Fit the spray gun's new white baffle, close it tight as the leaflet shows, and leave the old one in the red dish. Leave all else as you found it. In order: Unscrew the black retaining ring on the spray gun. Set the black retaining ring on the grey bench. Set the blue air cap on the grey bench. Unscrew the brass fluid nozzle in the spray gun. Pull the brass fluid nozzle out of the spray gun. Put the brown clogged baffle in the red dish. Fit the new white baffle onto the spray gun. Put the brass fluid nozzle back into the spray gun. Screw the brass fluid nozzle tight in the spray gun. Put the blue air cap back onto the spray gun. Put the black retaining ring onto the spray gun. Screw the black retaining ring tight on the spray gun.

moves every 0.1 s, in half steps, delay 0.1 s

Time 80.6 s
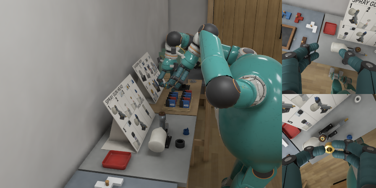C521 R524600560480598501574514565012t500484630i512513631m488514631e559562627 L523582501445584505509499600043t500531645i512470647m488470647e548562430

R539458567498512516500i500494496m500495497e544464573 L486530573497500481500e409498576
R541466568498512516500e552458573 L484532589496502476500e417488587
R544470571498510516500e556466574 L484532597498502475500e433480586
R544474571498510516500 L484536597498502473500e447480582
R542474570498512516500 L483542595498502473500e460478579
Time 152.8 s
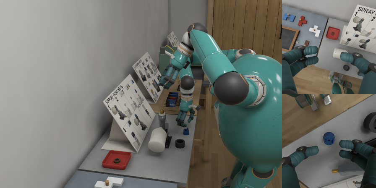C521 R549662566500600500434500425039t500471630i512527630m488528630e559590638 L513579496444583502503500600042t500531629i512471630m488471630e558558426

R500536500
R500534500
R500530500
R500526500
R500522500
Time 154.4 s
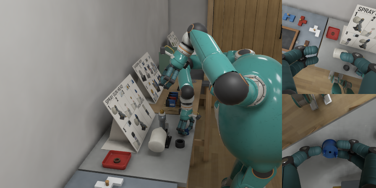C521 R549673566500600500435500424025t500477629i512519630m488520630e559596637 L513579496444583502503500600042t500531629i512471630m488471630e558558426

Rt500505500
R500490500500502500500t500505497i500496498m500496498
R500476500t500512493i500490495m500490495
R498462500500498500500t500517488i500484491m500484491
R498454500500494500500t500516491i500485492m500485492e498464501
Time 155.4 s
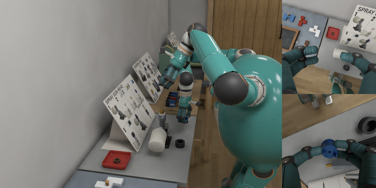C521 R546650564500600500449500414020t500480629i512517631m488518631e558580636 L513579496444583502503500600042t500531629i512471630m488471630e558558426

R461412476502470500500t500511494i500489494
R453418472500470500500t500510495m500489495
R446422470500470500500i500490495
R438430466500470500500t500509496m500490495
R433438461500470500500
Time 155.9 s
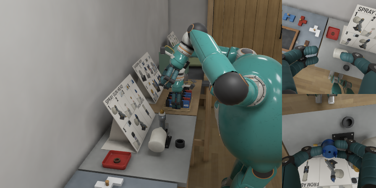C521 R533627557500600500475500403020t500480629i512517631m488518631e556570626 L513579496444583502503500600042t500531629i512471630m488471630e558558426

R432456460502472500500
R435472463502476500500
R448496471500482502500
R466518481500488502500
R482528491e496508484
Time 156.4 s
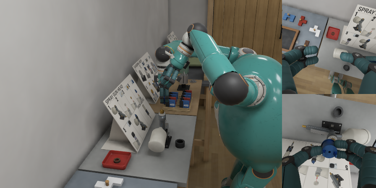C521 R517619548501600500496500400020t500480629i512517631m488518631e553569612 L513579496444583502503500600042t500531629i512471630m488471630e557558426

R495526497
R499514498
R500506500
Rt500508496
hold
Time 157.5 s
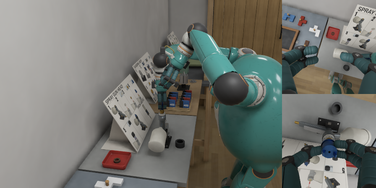C521 R516626547500600496500496400020t500480629i512517631m488517631e553572614 L513579496444583502503500600042t500531629i512471630m488471630e557558426

R500510500
R500510500
R500508500
R500508500
R500508500
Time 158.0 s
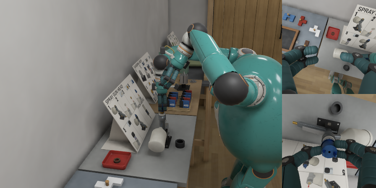C521 R516628547500600495500495400020t500480629i512517631m488517631e553574614 L513579496444583502503500600042t500531629i512471630m488471630e558558426

R500508500
R500508500
R500506500
R500506500
R500506500
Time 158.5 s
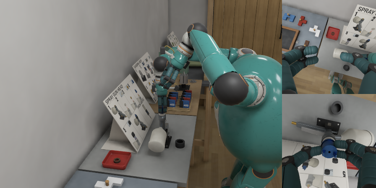C521 R516630547500600495500495400020t500480629i512517631m488517631e553575614 L513579496444583502503500600042t500531629i512471630m488471630e557558426

R500506500
R500504500
R500504500
R500506500
hold
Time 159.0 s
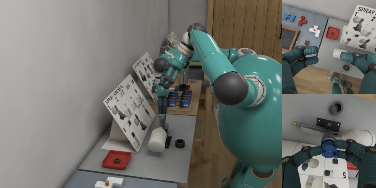C521 R516631547500600495500495400020t500479629i512517630m488517631e553576614 L513579496444583502503500600042t500531629i512471630m488471630e558558426

R500500500
hold
hold
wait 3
R500500500500498500500t500505499i500495498m500495498
Rt500500499i500499500m500499500
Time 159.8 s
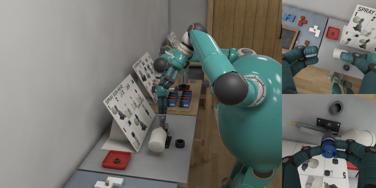C521 R516631547500600495500495400020t500479629i512517630m488517631e553576614 L513579496444583502503500600042t500531629i512471630m488471630e557558426

Rt500498500i500502500m500502500
R500498500t500497500i500503500m500503500
R500484500t500496500i500504500m500504500
R500468500t500493500i500509500m500509500
R502456500t500488504i500515503m500515503
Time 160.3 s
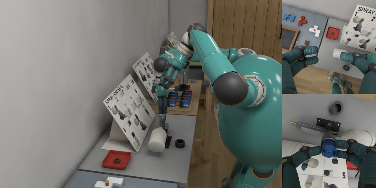C521 R516629547500600495501495400027t500475629i512520631m488520631e553574614 L513579496444583502503500600042t500531629i512471630m488471630e557558426

R506452500
R518466492
R535490484500498500500
R551520476502496500500
R561546472502494499500e497514495
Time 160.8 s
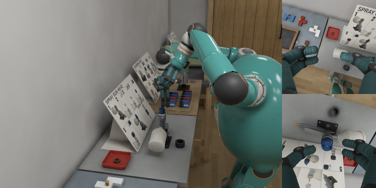C521 R521622545499600495502495400052t500464633i512534634m488534634e553571614 L513579496444583502503500600042t500531629i512471630m488471630e558558426

R560572474502492499500e494526492
R555588477502492500500
R544598480502492500500
R535598484502492499500
R523594489502492499500
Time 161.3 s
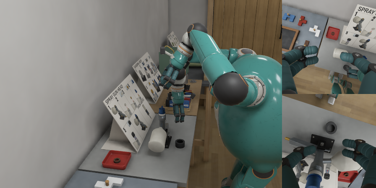C521 R535643538500600498509498400052t500464633i512534634m488534634e552582611 L513579496444583502503500600042t500531629i512471630m488471630e557559426

R514586493502494500500
R507566498
R504546499500498500500e501518494
R500524500e501506496
hold
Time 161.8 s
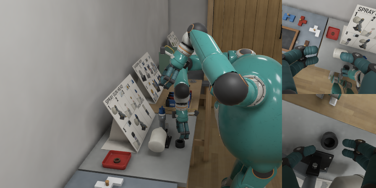C521 R538661537500600500513500401053t500464633i512534634m488534634e551590609 L513579496444583502503500600042t500531629i512471630m488471630e558558426

hold
hold
hold
hold
R495514497
R489530495
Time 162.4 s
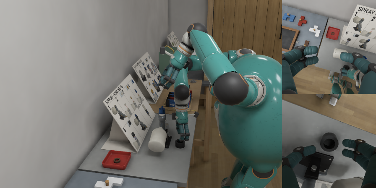C521 R538663537500600500513500401053t500464633i512534634m488534634e551591609 L513579496444583502503500600042t500531629i512471630m488471630e558558426

R493538496
R496536499
R500534500
R500528500
R502516500
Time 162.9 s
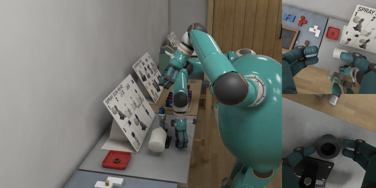C521 R536672536500600500513500401053t500464633i512534634m488534634e552596607 L513579496444583502503500600042t500531629i512471630m488471630e558558426

R500506500
R500500500
hold
Rt500504497i500496497m500496497
Rt500506496i500495497m500495497
R498500500500498500500
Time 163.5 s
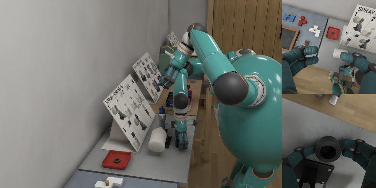C521 R537673536500600500513500401046t500468631i512531632m488532632e552597607 L513579496444583502503500600042t500531629i512471630m488471630e558558426

Ri500496499m500496499
R500500500500500500500i500495500m500495500
Rt500499502i500497499m500497499
Rt500508499i500492497m500492497
Rt500516495i500488494m500488494
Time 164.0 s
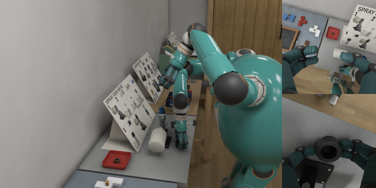C521 R536673536500600500513500401040t500469631i512527630m488527630e552597607 L513579496444583502503500600042t500531629i512471630m488471630e558558426

R500498500t500519492i500487494m500486494
R500488500t500516493i500488495m500488495
R501476502t500517491i500485495m500485495
R505466512500494500500t500515492i500486495
R509462521500484500500t500514493i500486495m500486495
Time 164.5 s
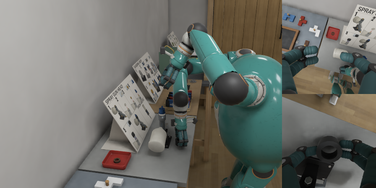C521 R537668537500600500515500401038t500471629i512527631m488527631e552594609 L513579496444583502503500600042t500531629i512471630m488471630e558558426

R513454530500466500500t500513494i500487495m500487495
R514446536502450499500t500512495i500488496m500488496
R511442540502442499500t500511495i500489496m500489496
R508440541500436500500
R506438541500436500500t500510496i500490497m500490497e510458544
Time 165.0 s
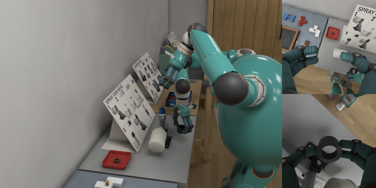C521 R540654547500600500557500418038t500471629i512527631m488527631e553585620 L513579496444583502503500600042t500531629i512471630m488471630e558558426

R503438540502436499500e511458538
R497438538502436499500t500509496i500491497e512464534
R491440535500436498500m500491497e512470534
R484438533500434498500
R478436532502434500500t500509497i500492497m500492497
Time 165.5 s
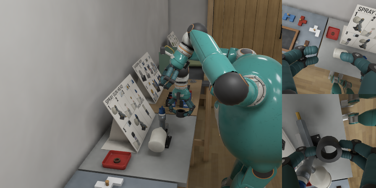C521 R539637557500600500594500465039t500470629i512526631m488527631e556576629 L513579496444583502503500600042t500531629i512471630m488471630e557559426

R469438523502436500500t500508497
R463440516502436500500
R454448503502434499500
R447456491502434499500
R445468472500434500500
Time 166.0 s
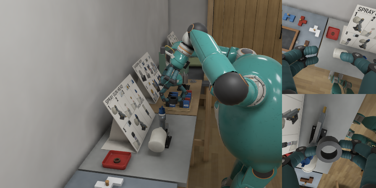C521 R528622560501600500597499524039t500470629i512526631m488527631e556571628 L513579496444583502503500600042t500531629i512471630m488471630e557559426

R446480460500436500500
R452492451500444500500
R463500452501456502500e491496438
R476508463501474502500
R487512478500490502500
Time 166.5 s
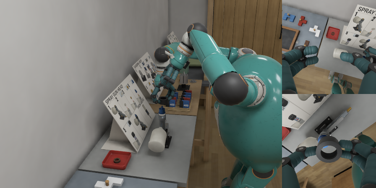C521 R517620548500600501577499564039t500470629i512526631m488526631e553571612 L513579496444583502503500600042t500531629i512471630m488471630e558558426

R494512490
hold
hold
hold
R500502500
R498506500
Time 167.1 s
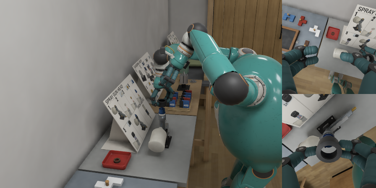C521 R516621547500600500577500564039t500470629i512526631m488526631e553572611 L513579496444583502503500600042t500531629i512471630m488471630e558558426

R499510498
R499512498
R500512500
R500510500
R500510500
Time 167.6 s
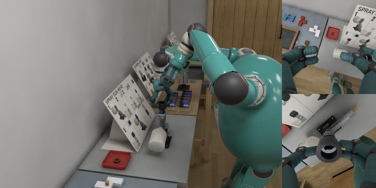C521 R516624547500600500577500564039t500470629i512526631m488526631e553574611 L513579496444583502503500600042t500531629i512471630m488471630e558558426

R500512500
R500512500
R500510500
R500510500
R500512500
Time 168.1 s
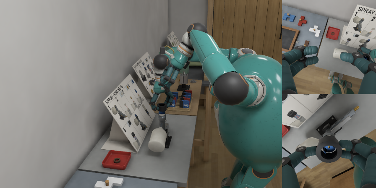C521 R516627547500600500577500564039t500470629i512526631m488526631e552575611 L513579496444583502503500600042t500531629i512471630m488471630e558558426

R500512500
R500512500
R500510500
R500508500500498500500
R500508500
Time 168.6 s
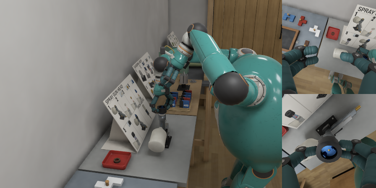C521 R516630547500600500576500565039t500470629i512526631m488526631e552577612 L513579496444583502503500600042t500531629i512471630m488471630e558558426

R500508500
R502508500
R502508500
R500508500
R498508500
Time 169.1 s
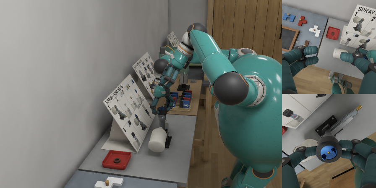C521 R516632547500600500576500565039t500470629i512526631m488526631e552578612 L513579496444583502503500600042t500531629i512471630m488471630e558558426

R500506500
R500506500
R500504500
R500504500
R500504500
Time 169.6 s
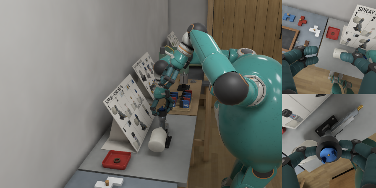C521 R516634547500600500576500565039t500470629i512526631m488526631e552579612 L513579496444583502503500600042t500531629i512471630m488471630e558558426

R500506500
R500506500
R500500500
hold
hold
hold
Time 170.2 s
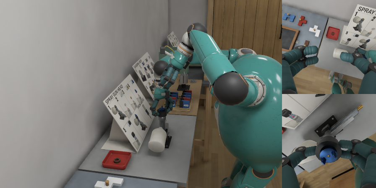C521 R516634547500600500576500565039t500470629i512526630m488526630e552579612 L513579496444583502503500600042t500531629i512471630m488471630e558558426

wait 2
R500500500500522500500
R500502500500548502500
R500502500500576502500
R500502500498598501500e500494500
R500502500498608501500
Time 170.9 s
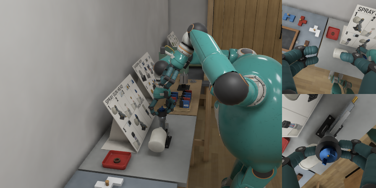C521 R516634547500600500596500528039t500470629i512526630m488526630e552579612 L513579496444583502503500600042t500531629i512471630m488471630e558558426

R500502500500610502500
R498502500500610500500e500494498
R498502500500610500500
R500502502500610502500
R500502502500610502500e501492502
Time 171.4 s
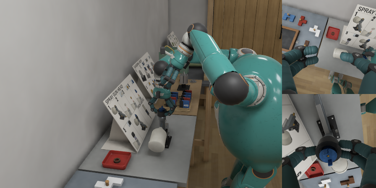C521 R516634547501600500574500433039t500470629i512526630m488526630e552578612 L513579496444583502503500600042t500531629i512471630m488471630e558558426

R500502502500612502500
R500502502500610502500
R500502502500610502500e500490500
R500502502500610500500
R500502502500612500500
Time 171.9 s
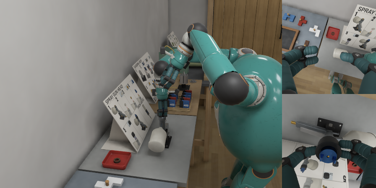C521 R516634547500600500482500402039t500470629i512526630m488526630e552575612 L513579496444583502503500600042t500531629i512471630m488471630e557558426

R500502502500610500500t500510496i500493498m500493498e502490499
R501502502500610500500
R501502502500610500500
R501504502500610500500e502488499
R501504502500610500500
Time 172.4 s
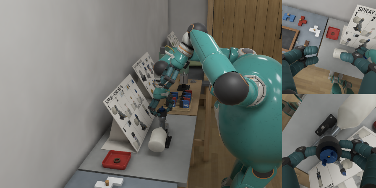C521 R516634547500600500407500464039t500470629i512526630m488527631e553573611 L513579496444583502503500600042t500531629i512471630m488471630e558558426

R501504502500610500500
R501504502500610500500i500492498m500492498e500488498
R501504502500610500500
R501504502498610500500
R501504502498610500500e503486497
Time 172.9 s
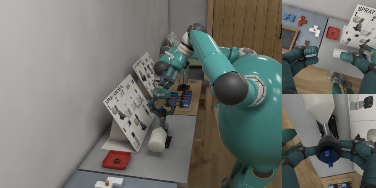C521 R516634547500600500421500561039t500470629i512526630m488526631e553570611 L513579496444583502503500600042t500531629i512471630m488471630e557558426

R501504502500610500500
R501504502500610500500
R501504502498602500500
R501504502498566500500e502488499
hold
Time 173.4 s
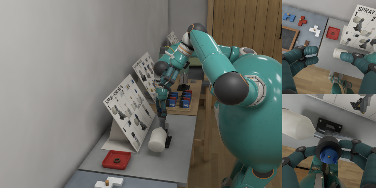C521 R516634547500600500504500600039t500470629i512526630m488526631e554566610 L513579496444583502503500600042t500531629i512471630m488471630e558558426

R502504500500504500500
hold
hold
R501504502t500507498i500494499m500495499
R501504502500496500500t500502500i500498500m500498500
R501504504500498500500t500499500i500501500m500501500
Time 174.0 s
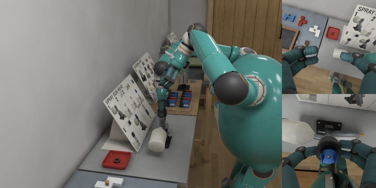C521 R516634547500600500509500600039t500470629i512526630m488526631e554565610 L513579496444583502503500600042t500531629i512471630m488471630e558558426

R501504502500492500500t500498500i500502500m500502500
R500504502500456498500t500497500i500504500m500504500
R500502500500414498500t500497502i500505500m500505500
R500498500500396500500t500496505i500507504m500507504
R498498500500392500500
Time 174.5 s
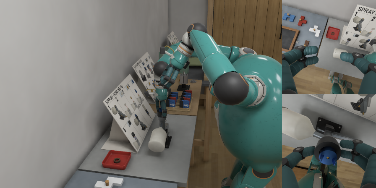C521 R516635547500600500467500595048t500465630i512530631m488530631e554569611 L513579496444583502503500600042t500531629i512471630m488471630e558558426

R498500500500392498500t500500502e498510501
R499500498500392498500
R499498496500394500500
R499500498500392500500
R500502498500392498500e499510498
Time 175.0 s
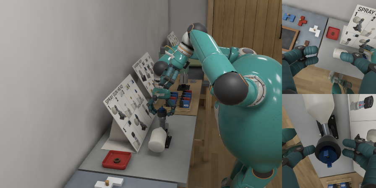C521 R515635547500600500403500524053t500464633i512535635m488535635e553572611 L513579496444583502503500600042t500531629i512471630m488471630e558558426

R500500498502392499500
R501498496502392500500
R500502498500392498500
R502500500500392498500
R502500500500392498500e500504502
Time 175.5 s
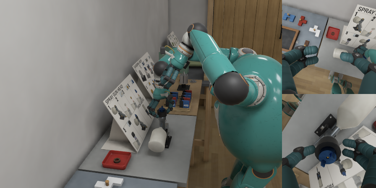C521 R515635546500600500428500431053t500464633i512535635m488535635e552575611 L513579496444583502503500600042t500531629i512471630m488471630e558558426

R500500498500392500500
R500500498500394500500
R502500499500392500500
R502500500502392499500e500504500
R502500500502392499500
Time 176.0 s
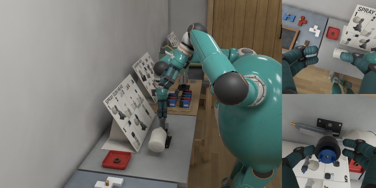C521 R516635546500600499519499402053t500464633i512535635m488535635e552577611 L513579496444583502503500600042t500531629i512471630m488471630e558558426

R502498500500392500500
R501500502500392500500
R501500502502392500500e500502502
R501500502502392499500
R500498502500392498500
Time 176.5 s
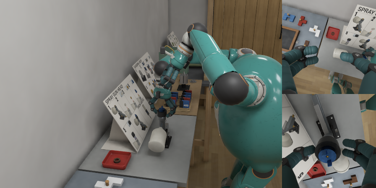C521 R516634547500600500593500463053t500464633i512535635m488535635e552579612 L513579496444583502503500600042t500531629i512471630m488471630e558558426

R500500502500394498500
R500500502500392500500e500500500
R500500500500392500500
R498498501500400500500
R500502502500436500500
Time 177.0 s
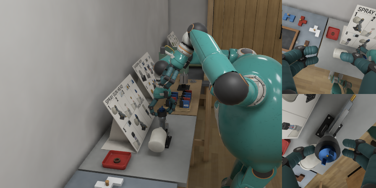C521 R516634547500600500582500558053t500464633i512535635m488535635e552580612 L513579496444583502503500600042t500531629i512471630m488471630e558558426

R500500500
hold
hold
R500500500t500505496i500495496m500495496
R498500501
hold
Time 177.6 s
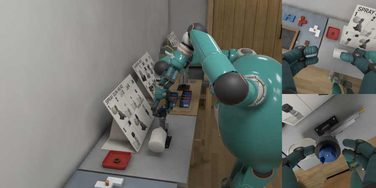C521 R516634547500600500570500572049t500466632i512532633m488532633e552580612 L513579496444583502503500600042t500531629i512471630m488471630e558558426

R500498500500498500500t500498502i500497499m500496499
Ri500499500m500499500
R502500500500508500500t500504501i500496499m500496499
R500502500500546500500t500514494i500489496m500490496
R500502500500584500500t500522489i500484493m500484493e500492498
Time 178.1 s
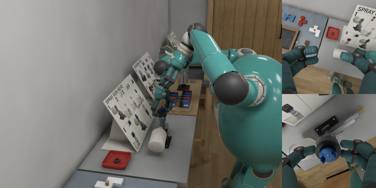C521 R516634547500600500574500568043t500467632i512528630m488528630e552580612 L513579496444583502503500600042t500531629i512471630m488471630e558558426

R500500500500604500500t500521490i500485494m500485494
R500498500500608502500t500520489i500484494m500483494
R500498498500608502500t500518491i500485495m500484495
R500500498500608502500t500517491i500486495m500486495e500490500
R500500498500606502500t500515492i500487496m500487496
